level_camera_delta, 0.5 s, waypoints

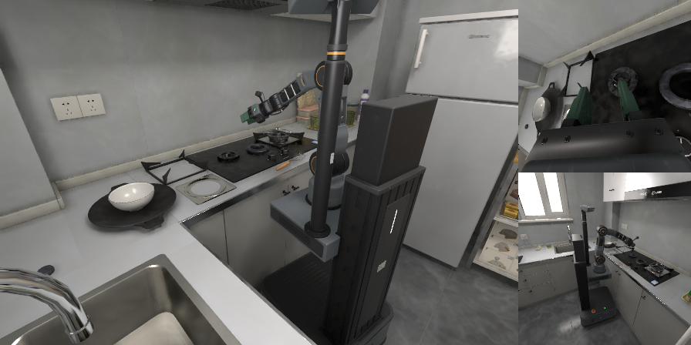R -68 299 1227, -81 49 32, 53 39 75, 42. Base. Camera 512, -1 44 90, 100 1 0

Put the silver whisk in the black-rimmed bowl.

R502529514490542500500 B500500500
